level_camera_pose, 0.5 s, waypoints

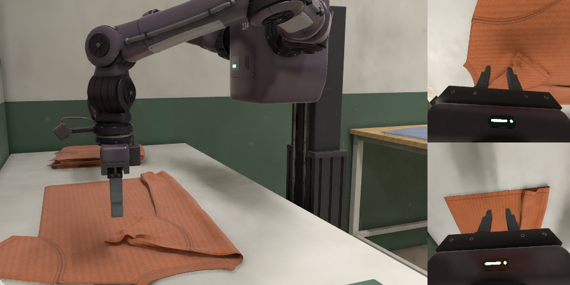R -316 209 1261, 0 100 0, 94 0 34, 30. L -179 240 728, 0 100 0, -24 0 97, 36. Base. Camera 341, 0 16 99, 100 0 0
R421552565500600500594500534030 L455560432500600500476500597036 B500500500

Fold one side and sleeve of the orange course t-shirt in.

L451565438500600500533499594036
